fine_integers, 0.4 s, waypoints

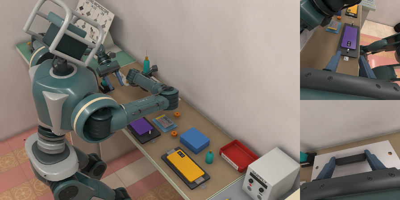R 539 69 107, 77 1 -64, 1 -100 0, 80. L 344 177 132, -1 -79 -61, -100 1 0, 50. Base. Camera -321 -1067 1203, 44 63 -64, 82 -57 0
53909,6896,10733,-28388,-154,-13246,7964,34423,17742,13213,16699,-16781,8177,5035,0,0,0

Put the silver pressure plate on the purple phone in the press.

39696,1788,10699,-28360,-192,-13343,7001,34404,17711,13240,16706,-16787,8175,5035,-1,-1,0
